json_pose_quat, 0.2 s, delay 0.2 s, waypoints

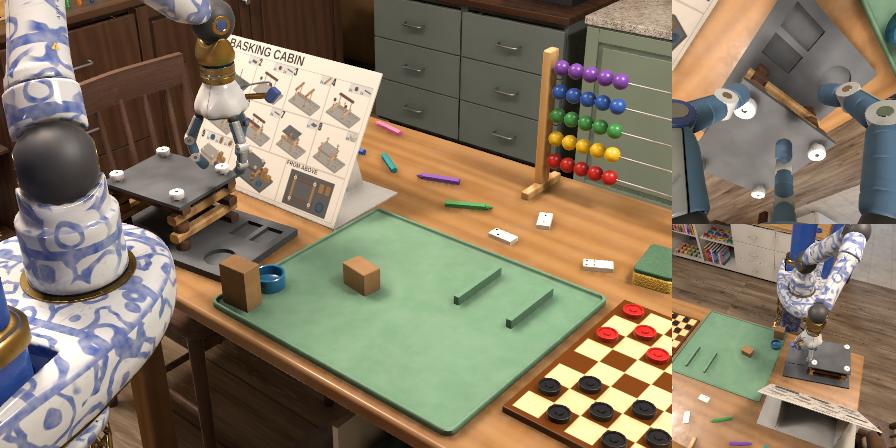R 479 3 162, 1 0 -100, -100 2 -1, 66, tips 0 -42 146, 36 20 147, -35 20 147. Base. Camera -785 -801 840, 79 37 -48, 41 -91 -4
{"arm": {"position": [0.479, 0.003, 0.162], "rotation": [0.004, -0.700, 0.714, -0.001], "gripper": 0.066, "thumb": [0.000, -0.042, 0.146], "index": [0.036, 0.020, 0.147], "middle": [-0.035, 0.020, 0.147]}, "base": [0.000, 0.000, 0.000]}

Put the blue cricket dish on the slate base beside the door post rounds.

{"arm": {"position": [0.410, -0.070, 0.142], "rotation": [-0.001, -0.701, 0.713, 0.001], "gripper": 0.068, "index": [0.037, 0.021, 0.147], "middle": [-0.036, 0.021, 0.146]}, "base": [0.000, 0.000, -0.001]}
